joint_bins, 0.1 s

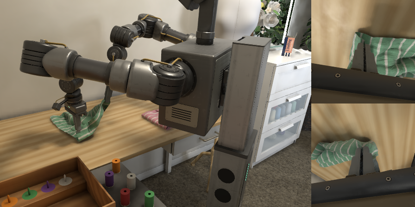R joints 105 3 -95 107 -71 3 134, 459 50 946, 13 23 -96, -88 48 0, 3. L joints 100 26 -111 102 -69 7 56, 515 184 848, -2 -5 -100, 94 -34 0, 2. Torso joints 665. Base. Camera -245 910 1392, 43 -82 -39, -88 -48 4

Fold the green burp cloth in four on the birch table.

128 128 128 128 128 128 128 12 128 128 128 129 128 128 129 0 128 128 128 128
